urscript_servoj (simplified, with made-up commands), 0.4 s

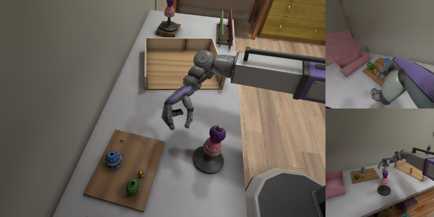R joints 14 83 168 59 -75 -27, 733 26 141, -22 72 -66, 96 30 0, 35, tips 15 22 122, 24 71 123, 6 72 123, -8 31 78, -18 32 70. Torso joints 622. Camera 745 487 730, 6 -66 -75, -99 -13 4
servoj([0.2529, 1.4479, 0.168, 1.0310, -1.3061, -0.4711])
rq_move(160)
set_thumb([0.015, 0.022, 0.122])
set_index([0.024, 0.071, 0.123])
set_middle([0.006, 0.072, 0.123])
set_ring([-0.008, 0.031, 0.078])
set_little([-0.018, 0.032, 0.070])
set_torso([0.622])

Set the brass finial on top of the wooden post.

servoj([0.1448, 1.4016, 0.254, 1.0390, -1.2607, -0.5010])
rq_move(172)
set_thumb([0.015, 0.023, 0.122])
set_index([0.024, 0.069, 0.123])
set_middle([0.006, 0.069, 0.123])
set_ring([-0.009, 0.031, 0.078])
set_little([-0.018, 0.033, 0.071])
